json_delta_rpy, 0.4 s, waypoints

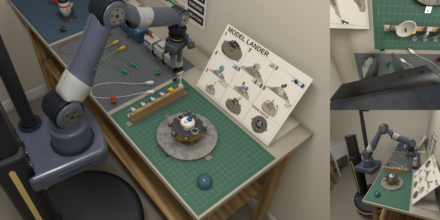R 575 110 119, -3 -1 -100, -90 -44 3, 37. Base. Camera -35 -890 1096, 33 59 -74, 87 -49 -1

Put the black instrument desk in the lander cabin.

{"arm": {"position": {"x": 6.0, "y": 17.0, "z": -78.3}, "rotation": {"roll": 0.4, "pitch": -1.3, "yaw": -5.0}}, "base": {"forward": 0.2, "left": 0.0, "turn_left": 0.0}}
